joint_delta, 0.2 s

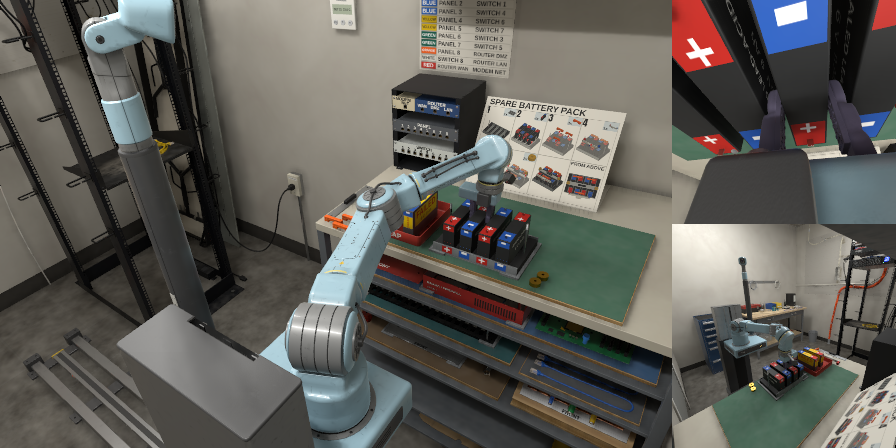R joints -24 89 -105 62 50 130 96, 721 -31 103, 0 1 -100, 1 100 1, 34. Torso joints 580. Base. Camera -372 -425 836, 64 55 -54, 60 -79 -9

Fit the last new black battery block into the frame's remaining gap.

R500502502500499500499492 B500500500
